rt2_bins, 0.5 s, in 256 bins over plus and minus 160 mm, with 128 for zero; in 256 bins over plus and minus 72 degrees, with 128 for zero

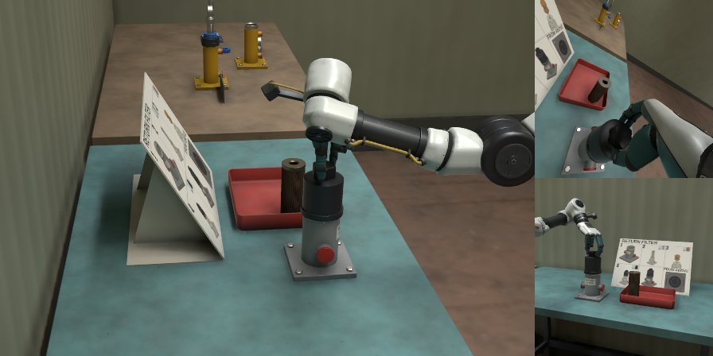R 592 -309 211, 0 0 -100, -22 -98 0, 47, tips 14 16 124, 24 77 125, 6 77 125, -10 41 56, -22 42 51. Base. Camera 665 947 783, 2 -90 -43, -100 -4 2

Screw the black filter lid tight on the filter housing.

0 128 128 128 129 128 221 106 129 128 128 128 129 128 129 129 128 128 127 134 128 127 133 128 128 128
